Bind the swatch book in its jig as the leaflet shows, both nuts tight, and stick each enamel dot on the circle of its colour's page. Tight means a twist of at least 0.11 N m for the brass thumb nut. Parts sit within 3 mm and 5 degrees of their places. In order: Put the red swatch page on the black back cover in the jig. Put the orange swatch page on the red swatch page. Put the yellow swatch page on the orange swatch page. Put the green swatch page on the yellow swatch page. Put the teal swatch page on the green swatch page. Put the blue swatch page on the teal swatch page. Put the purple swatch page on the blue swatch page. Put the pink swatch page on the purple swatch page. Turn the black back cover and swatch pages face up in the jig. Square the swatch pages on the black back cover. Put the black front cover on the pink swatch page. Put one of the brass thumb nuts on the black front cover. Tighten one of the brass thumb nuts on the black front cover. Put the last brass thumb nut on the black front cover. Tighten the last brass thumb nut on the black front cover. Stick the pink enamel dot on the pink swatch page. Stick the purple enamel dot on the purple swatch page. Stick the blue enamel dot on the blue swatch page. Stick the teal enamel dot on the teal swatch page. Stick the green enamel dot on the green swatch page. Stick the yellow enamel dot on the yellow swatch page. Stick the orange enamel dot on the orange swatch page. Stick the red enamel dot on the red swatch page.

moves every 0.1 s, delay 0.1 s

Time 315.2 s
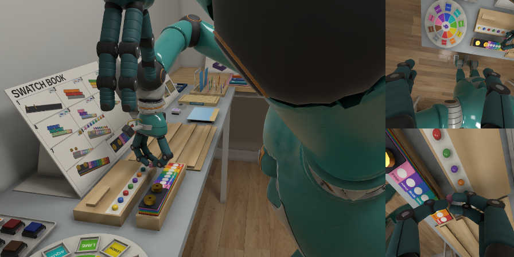C521 R475595429500600500420500560003t500488629i512512631m488506629e497515495 L483523349500600500509500600126t500575645i512426647m488426647e515500292

R514494461
R510499472
R506503483t500502499i500494497
R503503492
hold
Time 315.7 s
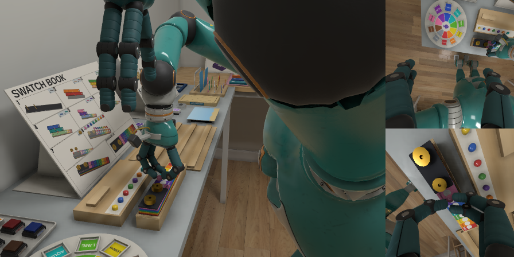C521 R482593409500600500420500560003t500488629i512512631m488506629e492513480 L483523348500600500509500600126t500575645i512426647m488426647e515500292

hold
hold
R500504500
R500507499
R500507499
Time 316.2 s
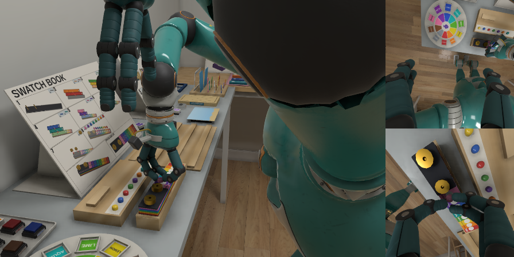C521 R483594408500600500420500560004t500488630i512512631m488506629e492513479 L483523349500600500509500600126t500575645i512426647m488426647e515500292

R500505500
R500505500
R500504500
hold
hold
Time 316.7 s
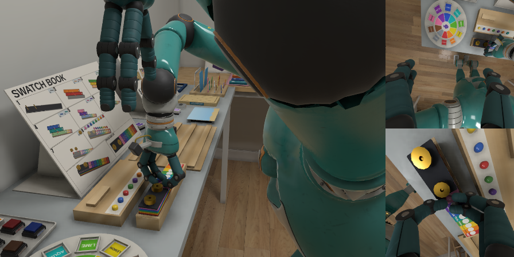C521 R483597408500600500420500560004t500488630i512511631m488506629e491515479 L483523349500600500509500600126t500575645i512426647m488426647e515500292

Rt500502499i500498499
Rt500501500i500499500
Rt500498500i500502500m500502500
Rt500497500i500503500m500503500
Rt500496500i500504500m500504500
Ri500502500m500506500
Rt500499500m500505501
Rm500504501
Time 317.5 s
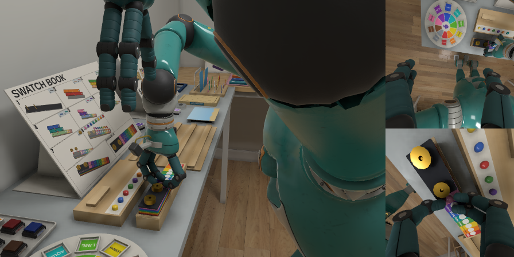C521 R483597408500600500420500560012t500484630i512515631m488511629e491515479 L483523349500600500509500600126t500575645i512426647m488426647e515500292

R499496501
R497489502e504493502
R488489509m500502500e505494507
R476496519
R468502525500490500500
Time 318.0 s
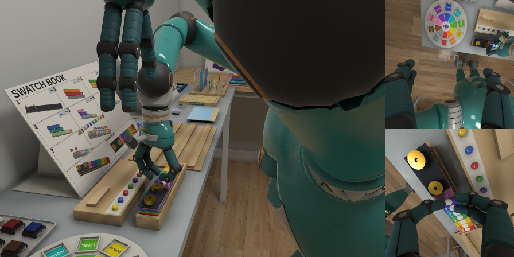C521 R479594411500600500420500560013t500484630i512515631m488514630e492513480 L483523348500600500509500600126t500575645i512426647m488426647e515500292

R466505527500471500500
R473507522500459500500e498517514
R483509514501455500500e498513508
R491508507501464500500e498508503
R496504502500483500500e499504501
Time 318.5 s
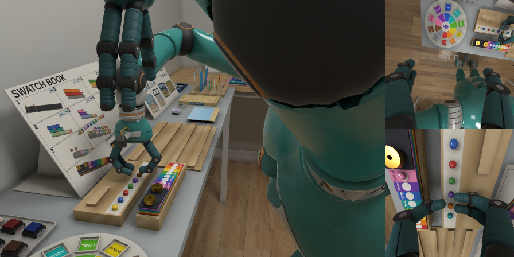C521 R465598421501600500400501503014t500484630i512515631m488515630e492521489 L483523349500600500509500600126t500575645i512426647m488426647e515500292

Re500501501
hold
hold
R501505500
R500510500
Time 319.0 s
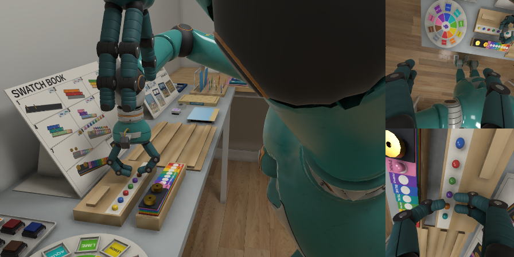C521 R464598422501600500400501495014t500484630i512515631m488515630e491522489 L483523349500600500509500600126t500575645i512426647m488426647e515500292

R500510500
R500507500
R500504500
R500502500
hold
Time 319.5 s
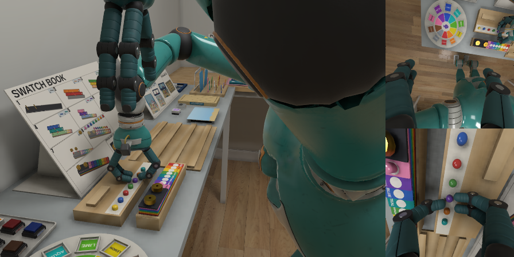C521 R464602422501600500400501495014t500484630i512515631m488515630e490524489 L483523349500600500509500600126t500575645i512426647m488426647e515500292

Rt500505500i500494499m500495500
hold
Rt500505500
Rt500499500i500499500m500495500
Ri500500499m500495500
Rm500495500
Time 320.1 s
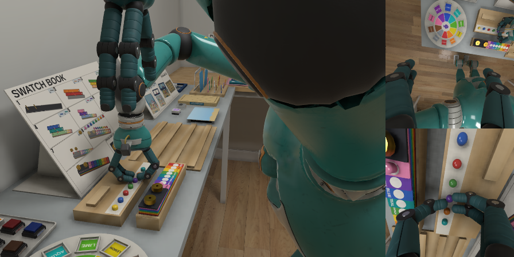C521 R465602422501600500400501495006t500488630i512512631m488510630e490524489 L483523349500600500509500600126t500575645i512426647m488426647e515500292

Rt500500499i500499499m500501500
Rt500503498i500497499m500500499
Rt500504498i500496499m500499499
hold
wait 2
R500499500
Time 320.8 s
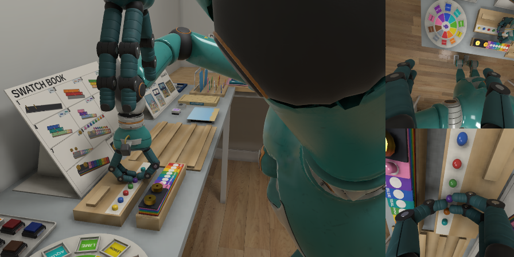C521 R465602422501600500400501495004t500488629i512512631m488506629e490524489 L483523349500600500509500600126t500575645i512426647m488426647e515500292

R500497500
R500494500
R500491500
R500492500
R500496500
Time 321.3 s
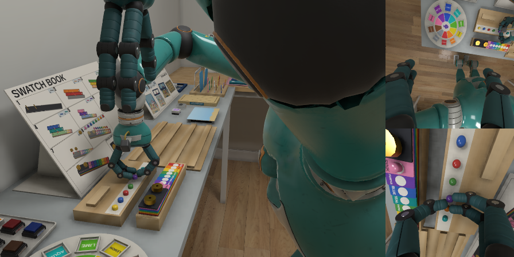C521 R465599422501600500400501495003t500488629i512512631m488506629e491523489 L483523349500600500509500600126t500575645i512426647m488426647e515500292

hold
hold
R505497498500505500500
R510494495500512500500t500503499i500495497
R514494493500516500500
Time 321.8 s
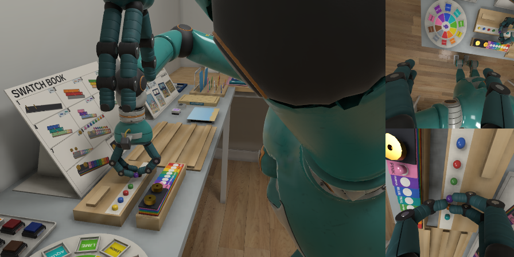C521 R466598421501600500400501500003t500488629i512512631m488506629e491522489 L483523349501600500509500600126t500575645i512426647m488426647e515500292

R516495492500517500500
R516495492500518500500e502490495
R516496492500518500500e503487494
R516496492500517500500e502490494
R516496493500518500500e502492495
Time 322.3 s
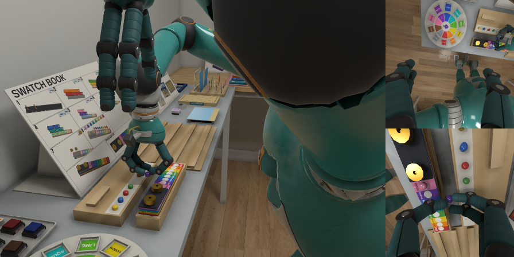C521 R475595417500600500406500533003t500488630i512512631m488506629e492517487 L483523349500600500509500600126t500575645i512426647m488426647e515500292

R516495493500518500500
R516496492500517499500
R513499493500512499500
R511503495500507500500
R506503497
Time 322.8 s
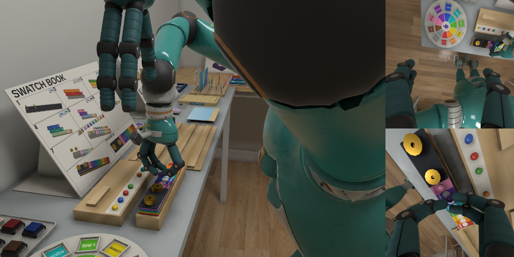C521 R483593413501600500419501558003t500488630i512512631m488506629e493513484 L483523349500600500509500600126t500575645i512426647m488426647e515500292

R502501499500501500500
hold
hold
R500504499
R500508499
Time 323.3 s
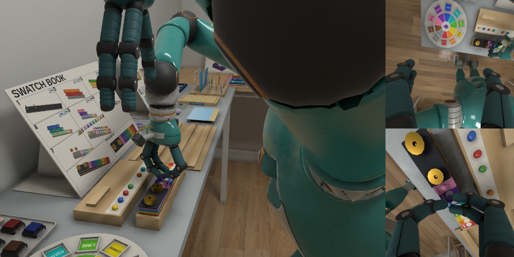C521 R484594413500600500420500560003t500488630i512512631m488506629e493513484 L483523349500600500509500600126t500575645i512426647m488426647e515500292

R500507500
R500505500
R500504500
R499504500
hold
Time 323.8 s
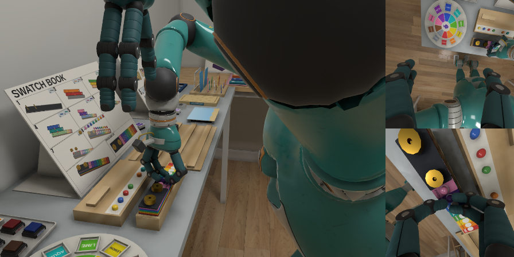C521 R484597413501600500420500560003t500488630i512512631m488506629e492514483 L483523349500600500509500600126t500575645i512426647m488426647e515500292

hold
Rt500502499i500496498
R500501500t500501500i500499500
Rt500499500i500501500m500501500
Rt500498500i500502500m500503500
Rt500496500i500504500m500504500
Rt500496500
Rt500498500i500501500m500505500
Rm500505501
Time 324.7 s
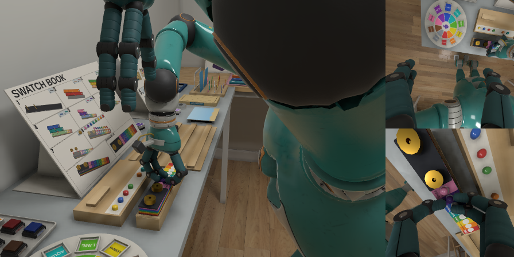C521 R484598413501600500420500560010t500485630i512515631m488509629e492515483 L483523349500600500509500600126t500575645i512426647m488426647e515500292

R500498500
R500493500
R497487499
R486488493
R474492487500498500500i500501500m500502501e496499486
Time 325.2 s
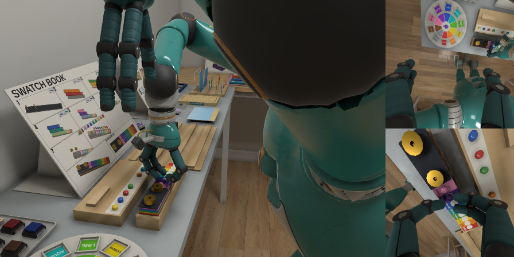C521 R483595412500600500420500560013t500484630i512514631m488514630e493514483 L483523349500600500509500600126t500575645i512426647m488426647e515500292

R465497483500486500500
R462500481500473500500m500501500
R465506483500467500500
R472510486500466500500
R482511491500467501500
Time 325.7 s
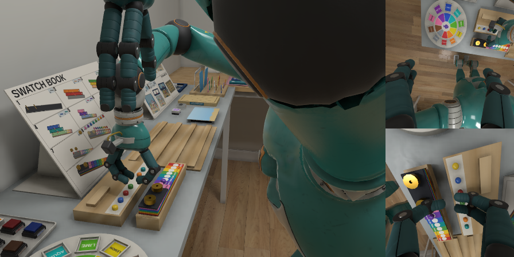C521 R466594403501600500404501529014t500484630i512515631m488515631e488520473 L483523349500600500509500600126t500575645i512426647m488426647e515500292

R489510495499469501500e496510494
R495506499500481501500
hold
R501500500500499500500
hold
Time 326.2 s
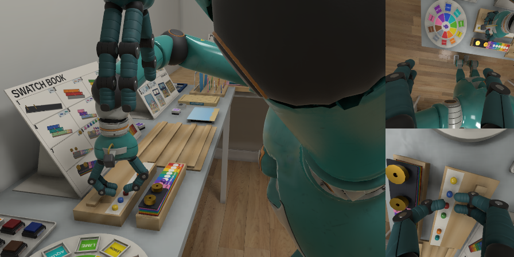C521 R460598400500600500401500487014t500484630i512515631m488515630e486525469 L483523349500600500509500600126t500575645i512426647m488426647e515500292

R500501500
R500505500
R499509500
R499510499
R500508499
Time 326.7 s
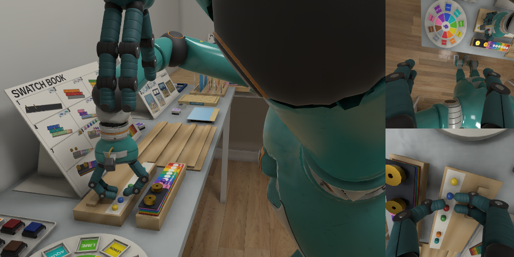C521 R460600400501600500401501487014t500484630i512515631m488515630e486526469 L483523349500600500509500600126t500575645i512426647m488426647e515500292

R500504500
hold
Rt500504500i500495500m500496500
R500500500t500505500m500495500
Rt500505500i500494500m500495500
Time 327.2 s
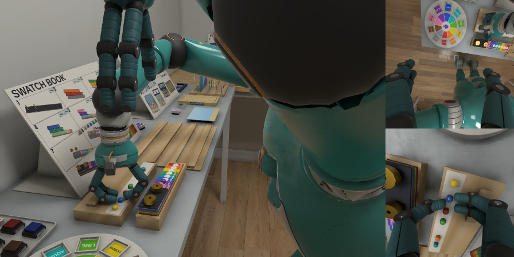C521 R460602400501600500401501487010t500486630i512513631m488513631e485527469 L483523349500600500509500600126t500575645i512426647m488426647e515500292

Rt500504500i500494499m500495500
Rt500499500i500499499m500495500
Rm500495500
Rt500501498i500497498m500500499
Rt500504498i500496499m500500499
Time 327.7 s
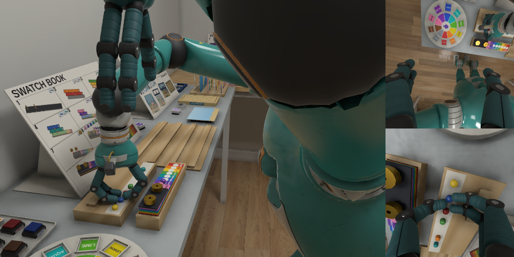C521 R460602400501600500401501487004t500487630i512511631m488506631e485527469 L483523349500600500509500600126t500575645i512426647m488426647e515500292

Ri500496499
R500498500t500504498i500496498
R500496500
R500493500
R500491500i500495497
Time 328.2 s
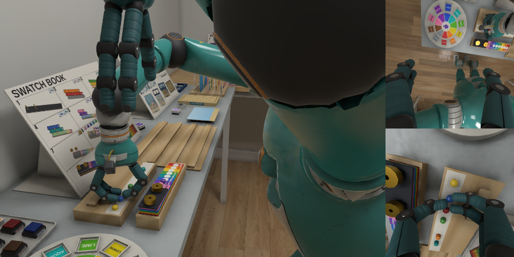C521 R460601400501600500401501487004t500488630i512512632m488507630e485527469 L483523349500600500509500600126t500575645i512426647m488426647e515500292

R500493500
hold
hold
hold
R503494502500501500500
R506488504500503500500
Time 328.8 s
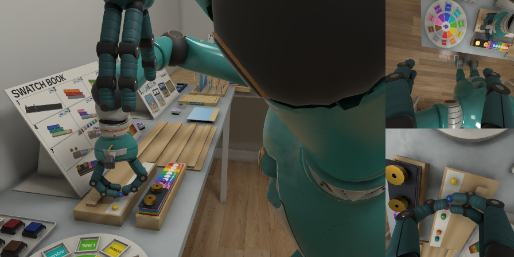C521 R460598400500600500401500487004t500488630i512512632m488507630e486525469 L483523349500600500509500600126t500575645i512426647m488426647e515500292

R511488507500510500500
R515493510500516500500
R517497512500518500500e507487514
R519499513500518500500e507488514
R520499513500518500500
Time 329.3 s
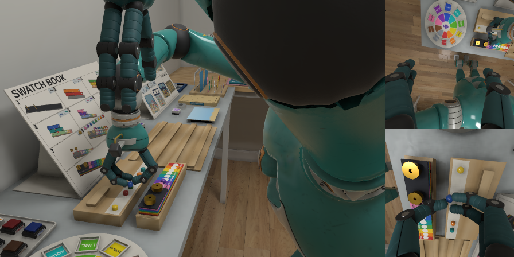C521 R467594405500600500400500509004t500488630i512512632m488507630e488520475 L483523349501600500509500600126t500575645i512426647m488426647e515500292

R520499513500518499500
R520499513500518499500
R520499513500519500500
R519499513500519500500
R518500512500517500500
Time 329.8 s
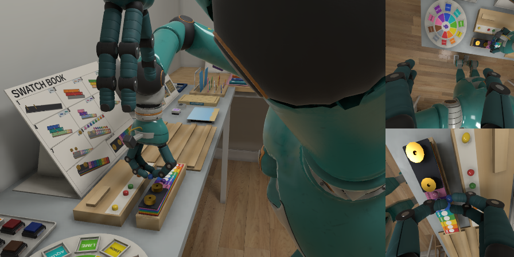C521 R478593412500600500410500543004t500488630i512512632m488507630e492515483 L483523349501600500509500600126t500575645i512426647m488426647e515500292

R516502510500512500500
R512504508500507499500e505495506
R506504504500503499500e502498502
hold
hold
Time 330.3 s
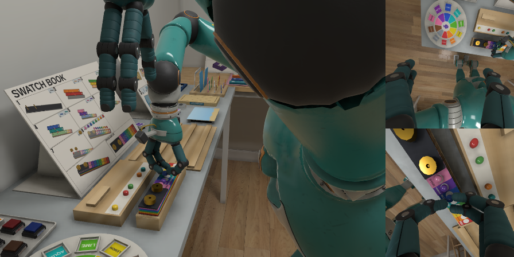C521 R485594417501600500420501560004t500488630i512512632m488507630e495513488 L483523349501600500509500600126t500575645i512426647m488426647e515500292

R500500500
hold
R500504500
R500507500
R500507500
R500506500
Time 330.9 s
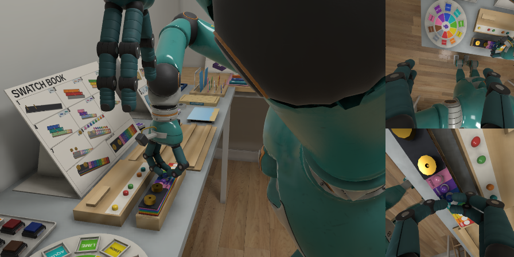C521 R485596417501600500420501560004t500488630i512512632m488507630e494514488 L483523349500600500509500600126t500575645i512426647m488426647e515500292

R500505500
R500503500
R500502500
hold
hold
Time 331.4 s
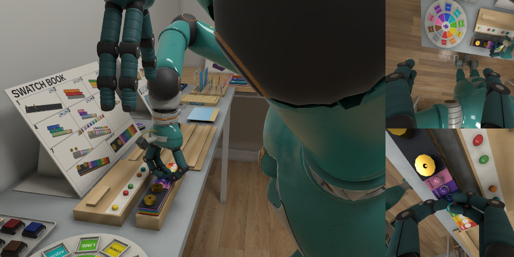C521 R485598417501600499420501560004t500488629i512512631m488507630e494515488 L483523349500600500509500600126t500575645i512426647m488426647e515500292

hold
Rt500501500i500497499
Rt500499500i500499500
Rt500498500i500502500m500502500
Rt500497500i500503500m500503500
R500500500t500496500i500504500m500504500
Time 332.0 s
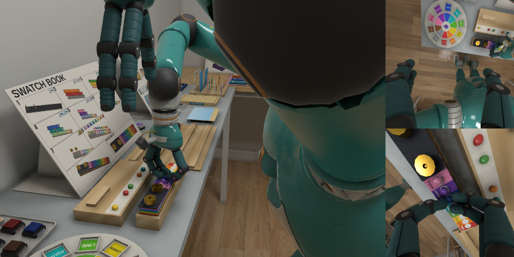C521 R485598417501600500420501560005t500487629i512512631m488507630e493515488 L483523349500600500509500600126t500575645i512426647m488426647e515500292

Rt500498500i500502500m500505500
Rm500505501
Ri500500499
R499496501
R497490503
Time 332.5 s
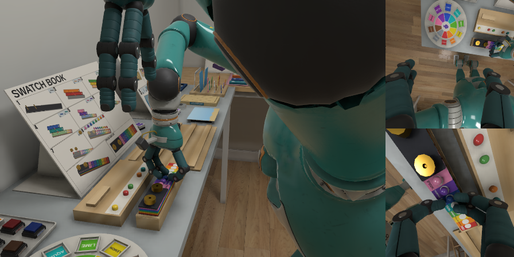C521 R485598417501600500420501560013t500484629i512515631m488513630e493515488 L483523349500600500509500600126t500575645i512426647m488426647e515500292

R490490512t500499500m500502500
R479496524
R472502532m500501500
R470504534e508506520
R475505529
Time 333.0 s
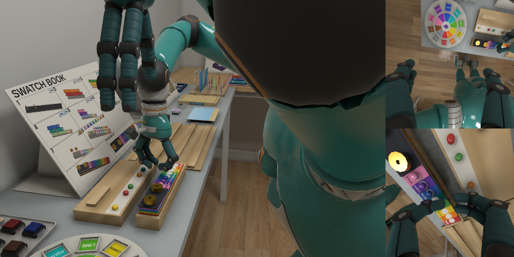C521 R476595426501600499420501560014t500484629i512515631m488515631e496516496 L483523349500600500509500600126t500575645i512426647m488426647e515500292

R484505519
R492505510
R497503504
hold
hold
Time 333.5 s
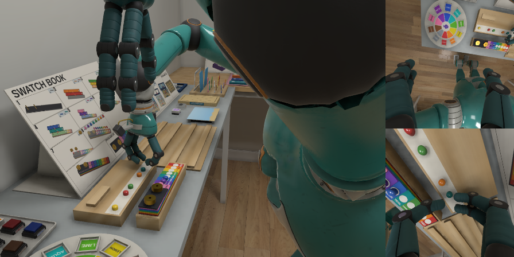C521 R468598436501600500420501559014t500484629i512515631m488515631e498518501 L483523349500600500509500600126t500575645i512426647m488426647e515500292

hold
R500505500
R500509500
R501510499
R501508499
R500505500
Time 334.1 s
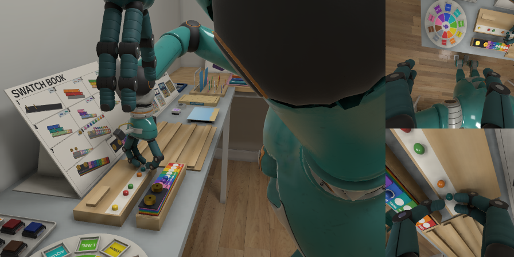C521 R468601435501600500420501560014t500484629i512515631m488515631e497520501 L483523349500600500509500600126t500575645i512426647m488426647e515500292

hold
hold
Rt500504500i500496500m500496500
Rt500505500i500495500m500495500
Rt500505500i500495500m500495500
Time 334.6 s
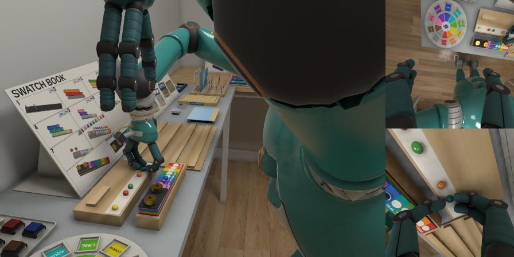C521 R468602435501600500420501560011t500485629i512513631m488514631e497521501 L483523349500600500509500600126t500575645i512426647m488426647e515500292

Rt500504500i500495500m500495500
Rt500499500i500500499m500495500
Ri500500499m500495500
Rt500501499i500498498m500500499
Rt500503499i500496499m500500499
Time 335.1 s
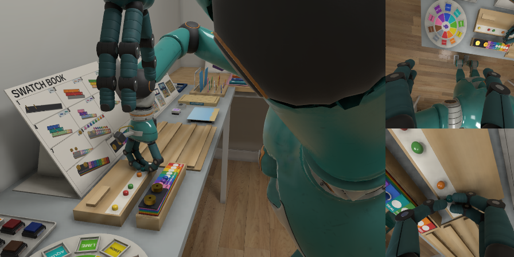C521 R468602436501600500420501560004t500488629i512512631m488507630e497521501 L483523349500600500509500600126t500575645i512426647m488426647e515500292

Ri500496499m500500499
R500498500t500503498
R500496500i500495498
R500492500t500503498
R500490500
R500493500
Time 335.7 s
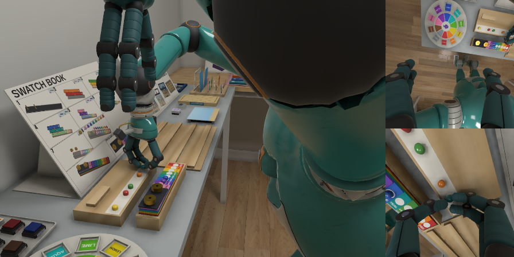C521 R468600436501600500420501560004t500488629i512512631m488507630e498520501 L483523349500600500509500600126t500575645i512426647m488426647e515500292

hold
hold
R505498496
R511495491
R519493485
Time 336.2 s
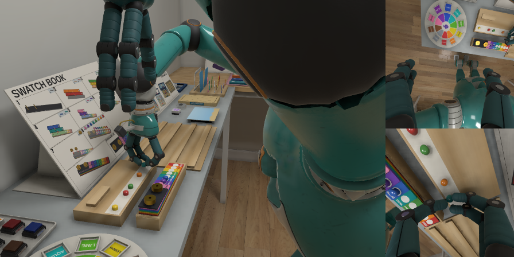C521 R470598434501600500420501560004t500488629i512512631m488507630e498519501 L483523349500600500509500600126t500575645i512426647m488426647e515500292

R525492479e499487488
R528492477e498487485
R527494478
R520499484
R512503490
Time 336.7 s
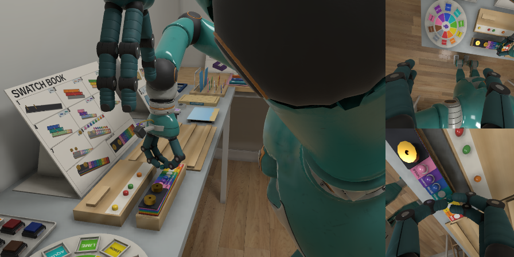C521 R484594424500600500420500559004t500488629i512512631m488507630e497513495 L483523349501600500509500600126t500575645i512426647m488426647e515500292

R505503496
hold
hold
R500504500
R500508499
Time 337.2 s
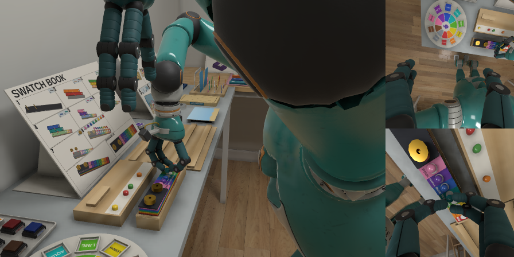C521 R486595422501600500420501560004t500488629i512512631m488507630e496513493 L483523349500600500509500600126t500575645i512426647m488426647e515500292

R500507499
R499505500t500503499i500494497
R500504500
R500504500
hold
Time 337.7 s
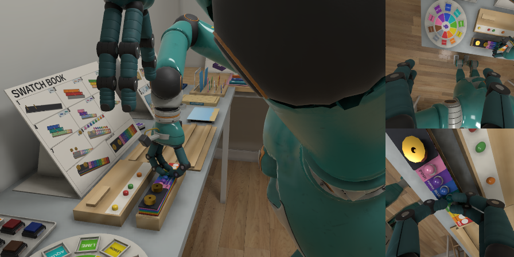C521 R486598422501600500420501560004t500488630i512512631m488507630e495515492 L483523349500600500509500600126t500575645i512426647m488426647e515500292

hold
Rt500502499i500496498
R500501500t500501500i500498499
Rt500499500i500501500m500501500
Rt500498500i500502500m500503500
Rt500496500i500504500m500504500
hold
Rt500498500i500502500m500505500
Ri500500499m500504501
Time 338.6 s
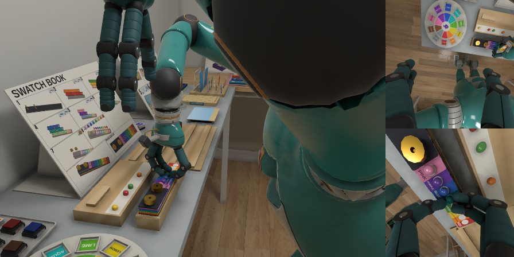C521 R486599422501600500420501560009t500485630i512514631m488509630e495515492 L483523349500600500509500600126t500575645i512426647m488426647e515500292

R500498500i500499500
R499491500i500499500
R495486499
R481490494t500501500m500501500
R466498489t500499500i500501500m500502500
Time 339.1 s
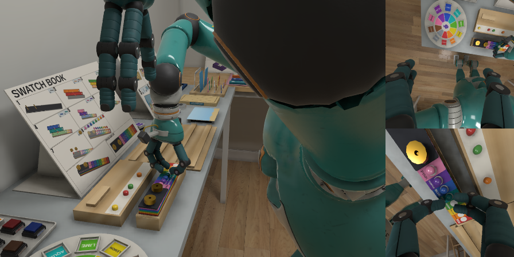C521 R485595422501600500420501560013t500484630i512514631m488513630e496514492 L483523349500600500509500600126t500575645i512426647m488426647e515500292

R459503486t500499500e488507479
R461505487
R472506490
R483507495
R492505498
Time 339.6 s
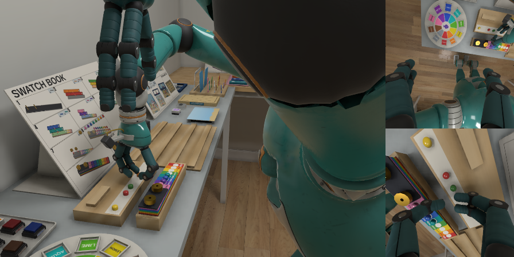C521 R466597415501600500420501560015t500483630i512515631m488515631e490518483 L483523349500600500509500600126t500575645i512426647m488426647e515500292

hold
hold
hold
R499504500
R499509500
